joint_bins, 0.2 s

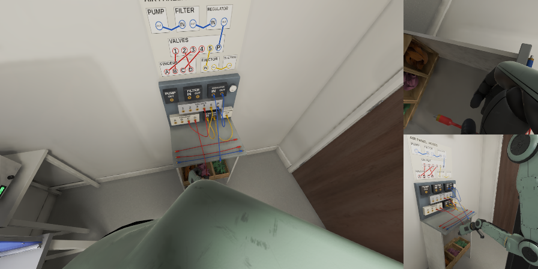R joints 76 -21 108 23 -35 -108, 205 -400 741, -21 -80 -56, 97 -9 -23, 11, tips 22 35 129, 24 77 131, 8 52 90, -13 48 80. Torso joints 652. Base. Head -65 52. Camera 61 -68 1625, 26 -56 -79, -91 -42 0

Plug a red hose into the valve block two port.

141 130 123 145 125 105 24 128 128 128 128 128 128 128 128 128 128 128 128 128 128 128 128 128 128
